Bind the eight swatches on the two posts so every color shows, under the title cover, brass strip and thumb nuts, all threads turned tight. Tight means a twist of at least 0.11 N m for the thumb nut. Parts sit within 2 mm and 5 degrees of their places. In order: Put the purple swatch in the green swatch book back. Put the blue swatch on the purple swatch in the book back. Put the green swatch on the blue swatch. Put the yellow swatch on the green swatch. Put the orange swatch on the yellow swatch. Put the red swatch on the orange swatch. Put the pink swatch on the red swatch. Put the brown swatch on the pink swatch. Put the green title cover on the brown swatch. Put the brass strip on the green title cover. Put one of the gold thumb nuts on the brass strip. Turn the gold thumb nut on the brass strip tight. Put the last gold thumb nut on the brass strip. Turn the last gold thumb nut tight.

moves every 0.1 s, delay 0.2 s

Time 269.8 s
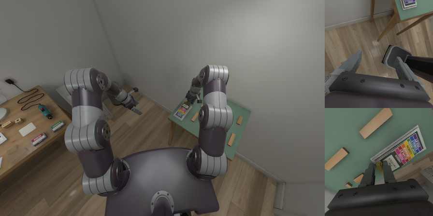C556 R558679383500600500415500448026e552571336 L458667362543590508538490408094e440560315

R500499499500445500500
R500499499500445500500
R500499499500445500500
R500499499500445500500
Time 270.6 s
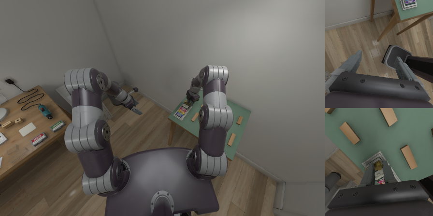C556 R558679383500600500555500416026e552571336 L458667362543590508538490408094e440560315

R499499499500468500500
R500499499500488500500
hold
hold
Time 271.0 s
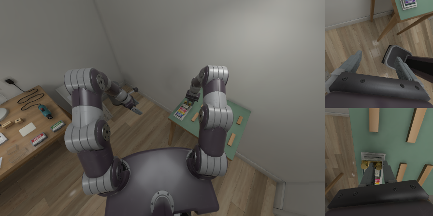C556 R558679383500600500592500460026e552571336 L458667362543590508538490408094e440560315

R499499499500500500484
hold
hold
hold
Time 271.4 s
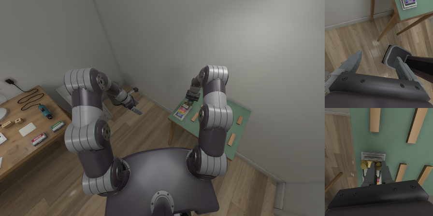C556 R558679383500600500592500462017e552571336 L458667362543590508538490408094e440560314

R500499499500504500500
R500499499500522500500
R500499499500542500500
R500499499501553500500
R500499499501555500500
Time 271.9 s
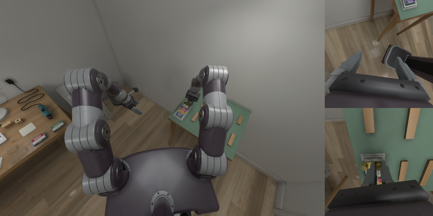C556 R558679383500600500582500443017e552571336 L458667362543590508538490408094e440560315

R499499499500554500500
R499499499500554500500
R499499499500555500500
R500499499500555500500
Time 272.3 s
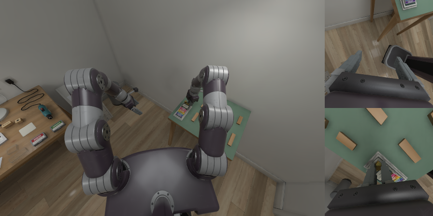C556 R558679383500600500516500401017e552571335 L458667362543590508538490408094e440560314

R500499499500554500500
R500499499500555500500
R499499499500555500500
R499499499500555500500
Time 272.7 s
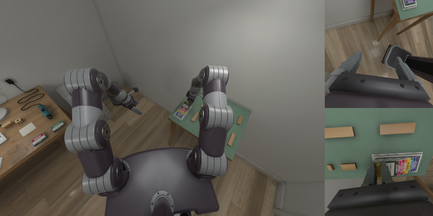C556 R558680383500600500440500420017e552571335 L458667362543590508538490408094e440560315

R500499499500554500500
R500499499500554500500
R500499499500555500500
R499499499500555500500
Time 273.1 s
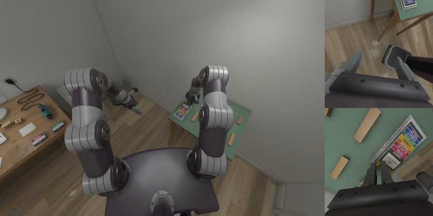C556 R558680383500600500403500477017e552571335 L458667362543590508538490408094e440560315

R499499499500555500500
R500499499500554499500
R500499499500554500500
R500499499500554500500
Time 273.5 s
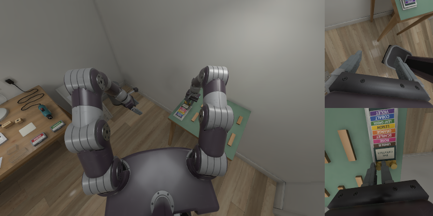C556 R558680383500600500422500563017e552572335 L458667362543590508538490408094e440560315

R500499499500554500500
R500499499500555499500
R500499499500555499500
R499499499500551499500
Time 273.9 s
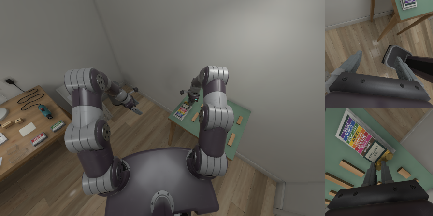C556 R558680383500600500481500598017e552572335 L458667362543590508538490408094e440560315

R499499499500532500500
R500499499501513500500
hold
R500499499500500500500
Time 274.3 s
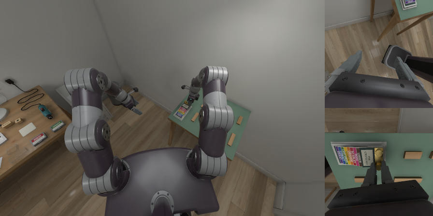C556 R558680383500600500547500588017e551572335 L458667362543590508538490408094e440560314

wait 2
R499499499500477500510
R499499499500455500509
R500499499500446500500
R500499499500445500500
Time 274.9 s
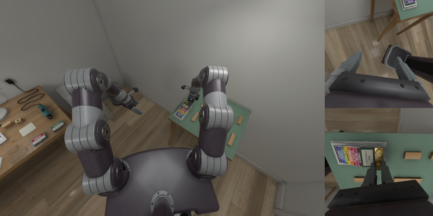C556 R558680383500600500545500589017e552572335 L458667362543590508538490408094e440560315

R500499499500445500500
R500499499499446500500
R500499499499445500500
R500499499500445501500
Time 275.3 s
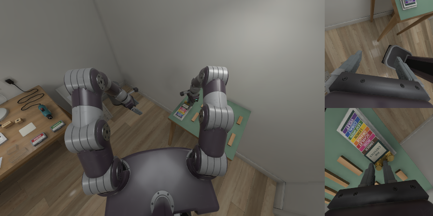C556 R558680383500600500469500595026e551572335 L458667362543590508538490408094e440560314

R500499499500446501500
R500499499500446500500
R499499499500445500500
R499499499500445500500
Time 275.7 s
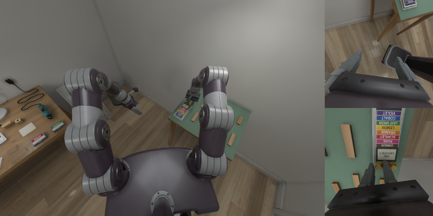C556 R558680383500600500406500535026e552572335 L458667362543590508538490408094e440560314

R500499499500445500500
R500499499500446500500
R500499498500446500500
R500499498500445500500
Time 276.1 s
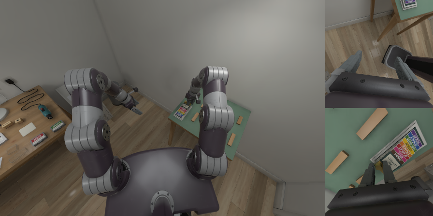C556 R558680383500600500411500455026e552572335 L458667362543590508538490408094e440560314

R500499499500446500500
R500499500500446500500
R500499499500446500500
R499499499500445500500
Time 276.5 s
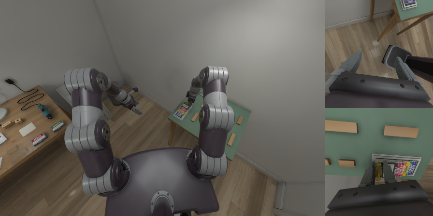C556 R558680383500600500470500405026e552572335 L458667362543590508538490408094e440560315

R499499499500445500500
R500499499500445500500
R500499499500445500500
R500499499500450500500
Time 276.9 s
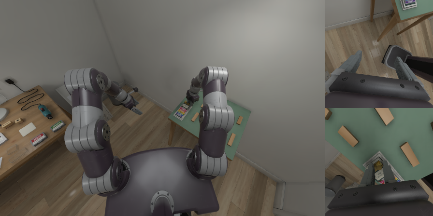C556 R558680383500600500547500412026e551572335 L458667362543590508538490408094e440560315

R500499499500467500500
hold
hold
hold
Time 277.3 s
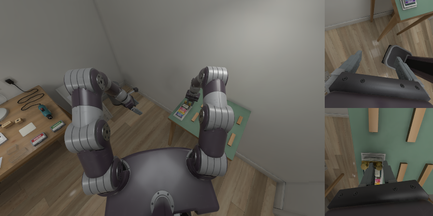C556 R558680383500600500591500458026e551572335 L458667362543590508538490408094e440560314

R500499499500500500484
hold
hold
hold
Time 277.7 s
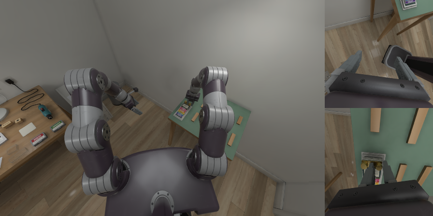C556 R558680383501600500593499463017e551572335 L458667362543590508538490408094e440560315

R499499499500512500500
R499499499500534500500
R500499499500549500500
R500499499501554500500e501498503 Le500501500
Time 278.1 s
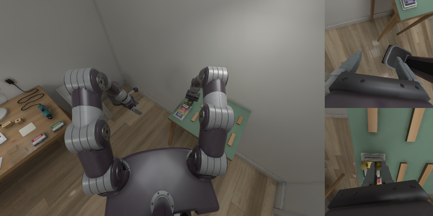C556 R558680383500600500587500451017e551572335 L458667362543590508538490408094e440560315

R500499499500554500500
R499499499500554500500
R499499499500554499500
R499499499500554499500
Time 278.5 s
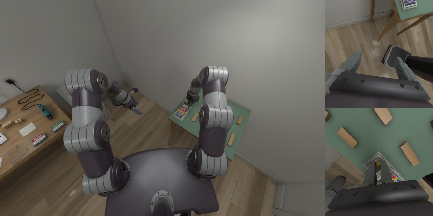C556 R558680383500600500526500404017e552572336 L458667362543590508538490408094e440560314

R499499499500555500500
R500500499501555500500
R500500499501555500500
R499499499500554500500
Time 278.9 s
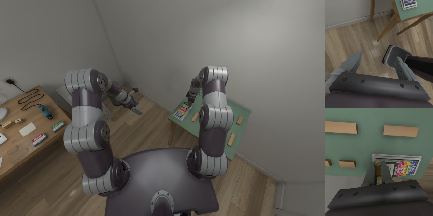C556 R558680383500600500449500414017e551572336 L458667362543590508538490408094e440560314

R499499499500555500500
R499499499500554500500
R500500499500555500500
R500500499500554500500
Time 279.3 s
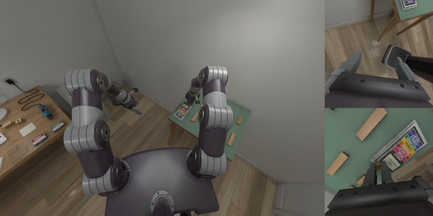C556 R558680383500600500406500467017e551572335 L458667362543590508538490408094e440560314

R500499499500555500500
R500500499500554499500
R500500499500555499500
R499500499501555500500
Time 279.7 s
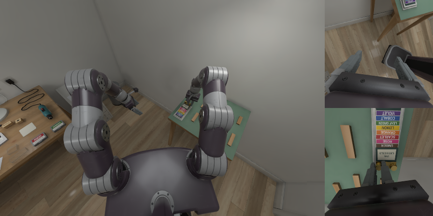C556 R558680383500600500416500554017e552572336 L458667362543590508538490408094e440560314

R500500499501555500500
R500500499500554500500
R500500499500555500500
R500500499500555499500
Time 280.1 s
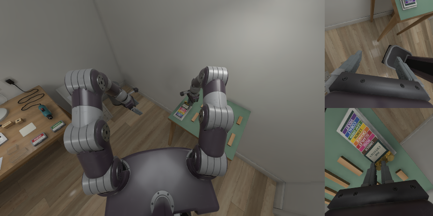C556 R558680383500600500480500598017e552572335 L458667362543590508538490408094e440560314

R500500499500543499500
R499499499500521500500
hold
R500499499500501500492
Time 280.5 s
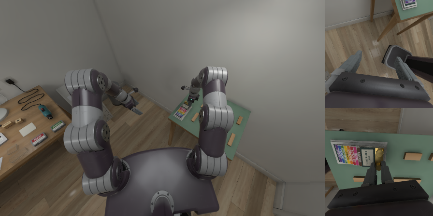C556 R558680383500600500546500589017e552572336 L458667362543590508538490408094e440560314

hold
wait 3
R500499499501516500500
R500499499501530500500
R500499499500524500500
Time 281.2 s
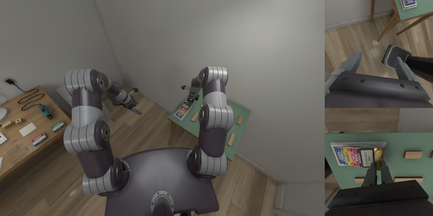C556 R558680383500600500548500588016e552572335 L458667362543590508538490408094e440560314

hold
hold
hold
R499499499500501500518
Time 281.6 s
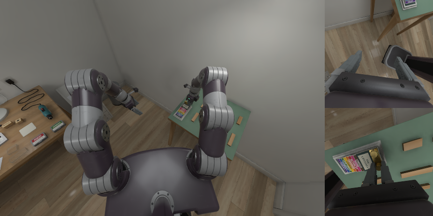C556 R558680383500600500571500571017e552572335 L458667362543590508538490408094e440560314

hold
hold
R500499499
R500494499
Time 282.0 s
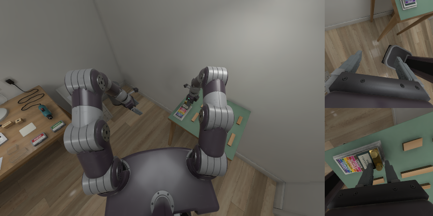C556 R558680383500600500571500570035e552572335 L458667362543590508538490408094e440560314

R500484499
R499471495
R498459487
R497458475
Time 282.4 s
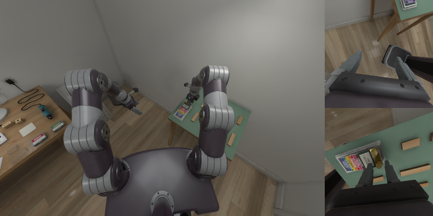C556 R558676383500600500572500570034e551571334 L458667362543590508538490408094e440560314

R496465462
R496475458
R496481464
R497487473
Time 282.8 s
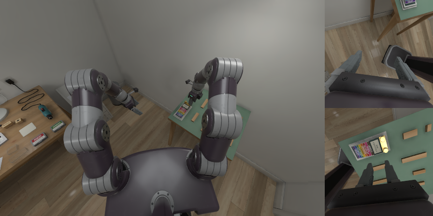C556 R556661371500600501572500570034e550556323 L458667362543590508538490408094e440560314

R497491481
R498495489
R499497495
hold
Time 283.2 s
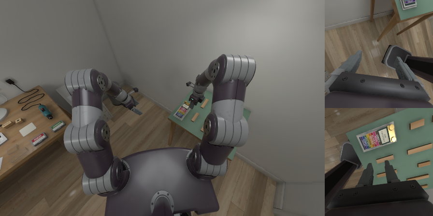C556 R555656362500600500572500570034e549548314 L458667362543590508538490408094e440560315

hold
hold
hold
hold
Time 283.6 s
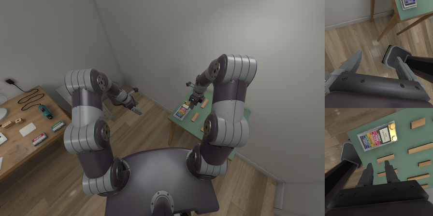C556 R555655361500600500572500570034e549547313 L458667362543590508538490408094e440560315

hold
hold
hold
hold
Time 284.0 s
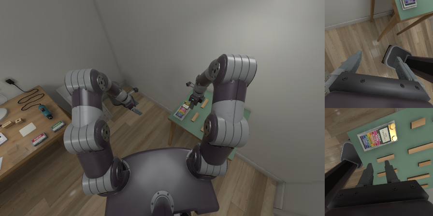C556 R555655361500600500572500570034e549548313 L458667362543590508538490408094e440560315

done
